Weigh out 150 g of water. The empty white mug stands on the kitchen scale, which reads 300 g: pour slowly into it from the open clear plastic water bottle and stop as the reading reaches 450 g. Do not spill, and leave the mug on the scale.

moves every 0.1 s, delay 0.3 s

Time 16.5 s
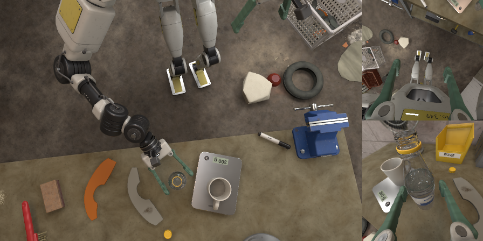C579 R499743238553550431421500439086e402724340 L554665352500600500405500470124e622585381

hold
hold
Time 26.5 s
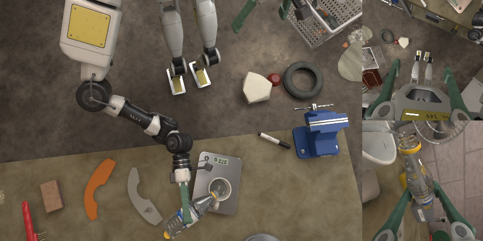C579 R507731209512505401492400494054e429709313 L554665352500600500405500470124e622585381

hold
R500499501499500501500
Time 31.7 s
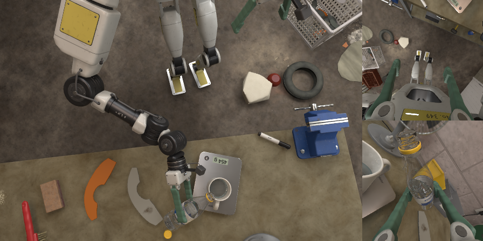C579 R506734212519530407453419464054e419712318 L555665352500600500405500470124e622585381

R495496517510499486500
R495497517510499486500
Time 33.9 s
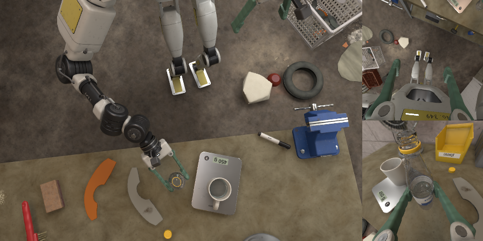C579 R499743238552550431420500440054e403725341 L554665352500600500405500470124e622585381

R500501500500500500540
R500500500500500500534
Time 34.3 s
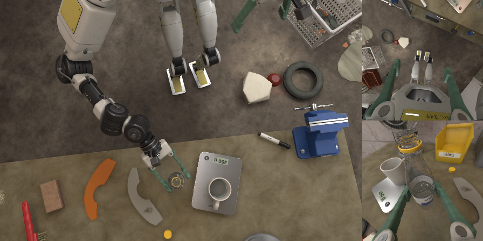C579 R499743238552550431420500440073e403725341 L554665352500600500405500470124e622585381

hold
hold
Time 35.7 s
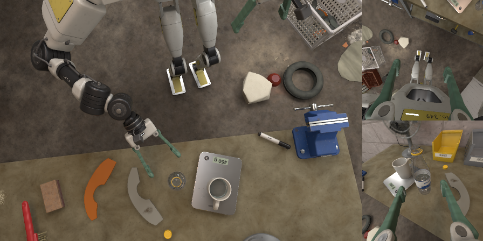C579 R487731255552550431420500440100e386715348 L554665352500600500405500470124e622585381

hold
hold
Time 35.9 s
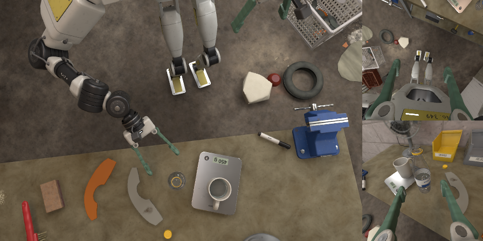C579 R486730256552550431420500440100e384714349 L554665352500600500405500470124e622585381

hold
hold
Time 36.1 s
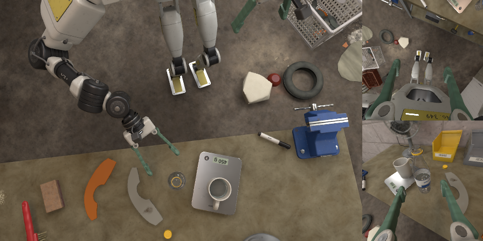C579 R486730255552550431420500440100e384714349 L554665352500600500405500470124e622585381

R500500500
hold
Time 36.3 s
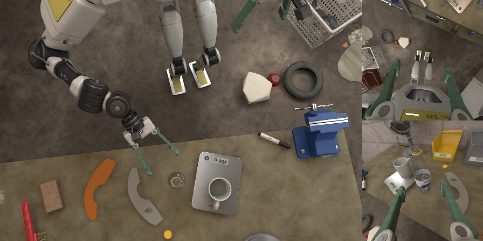C579 R486730255552550431420500440100e384714349 L554665352500600500405500470124e622585381

hold
hold
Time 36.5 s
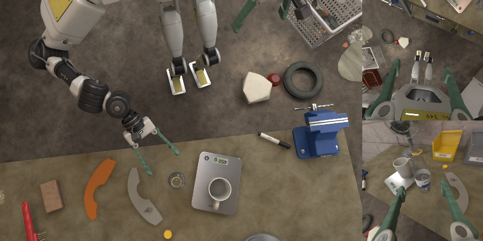C579 R486730255552550431420500440100e384714349 L554665352500600500405500470124e622585381

hold
hold
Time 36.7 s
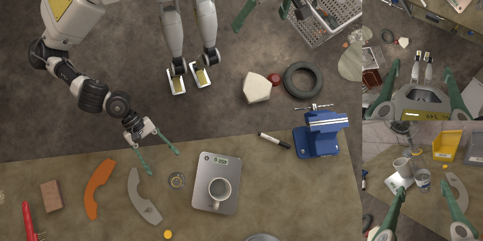C579 R486730255552550431420500440100e384714349 L554665352500600500405500470124e622585381

hold
hold
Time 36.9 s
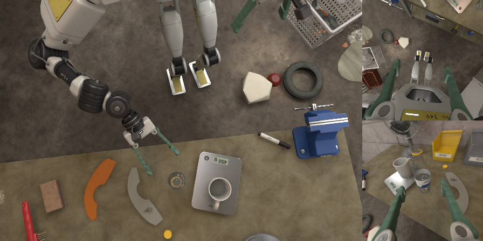C579 R486730255552550431420500440100e384714349 L554665352500600500405500470124e622585381

hold
hold
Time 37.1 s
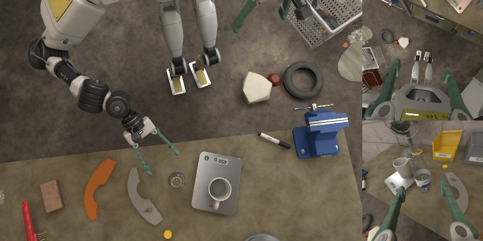C579 R486730255552550431420500440100e384714349 L554665352500600500405500470124e622585381

hold
hold
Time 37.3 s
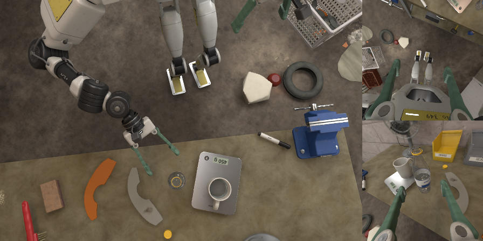C579 R486730255552550431420500440100e384714349 L554665352500600500405500470124e622585381

done
